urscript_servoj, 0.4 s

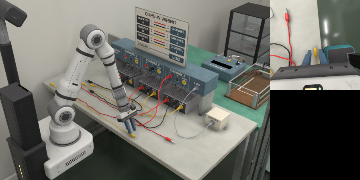R joints 16 24 142 -74 25 146, 369 -184 46, -1 -42 -91, -100 2 0, 25. Torso joints 478. Camera -623 -1156 1173, 61 59 -53, 69 -73 -1
servoj([0.2838, 0.4159, 2.4788, -1.2969, 0.4323, 2.5543])
rq_move(197)
set_torso([0.478])

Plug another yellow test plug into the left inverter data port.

servoj([0.2844, 0.4966, 2.4769, -1.4695, 0.4173, 2.7429])
